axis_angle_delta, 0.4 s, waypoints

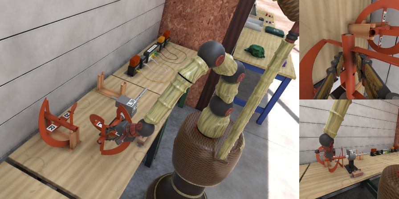R 584 263 164, 69 -24 -69, 68 -14 72, 29. Base. Camera 365 1053 1059, 5 -80 -60, -96 -20 19

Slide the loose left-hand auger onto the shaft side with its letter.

position: -0.3 -0.9 0.0; rotation: -0.92 0.35 0.18 0.9; gripper: 0.0
base: 0.0 0.0 0.0
